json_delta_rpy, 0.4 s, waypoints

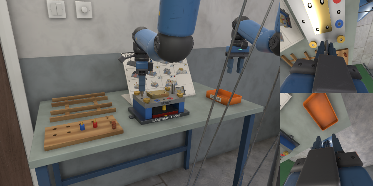R 355 -362 184, 0 0 -100, -46 -89 0, 37. L 462 117 138, 0 0 -100, -87 49 0, 17. Base. Camera -254 520 384, 83 -46 -31, -48 -88 -1

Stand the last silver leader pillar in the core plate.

{"right": {"position": {"x": 0.1, "y": 0.2, "z": 0.0}, "rotation": {"roll": -0.1, "pitch": 0.0, "yaw": -0.3}}, "left": {"position": {"x": 0.5, "y": 1.0, "z": -6.8}, "rotation": {"roll": -0.1, "pitch": -0.1, "yaw": 0.0}, "grip": 0.09}, "base": {"forward": 0.1, "left": 0.1, "turn_left": 0.0}}
